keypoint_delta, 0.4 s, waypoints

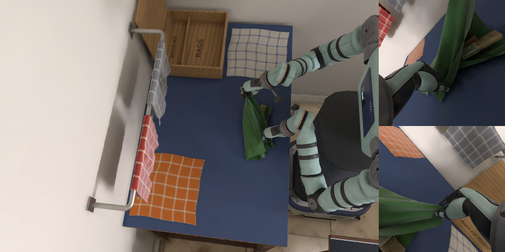R 115 1265 646, -14 99 2, -98 -14 12, 0, tips 13 37 104, 17 48 106, 3 36 104. L 200 1350 495, 0 100 1, 99 0 12, 0, tips 13 -33 106, 19 -42 105, 3 -40 106. Base. Camera 1364, -8 92 38, 100 9 0

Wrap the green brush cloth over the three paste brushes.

R500500500500500500500500500t502516493i500488496m500497498 L498500499505501501496501500t502483494i497511495m501505497 B500500500
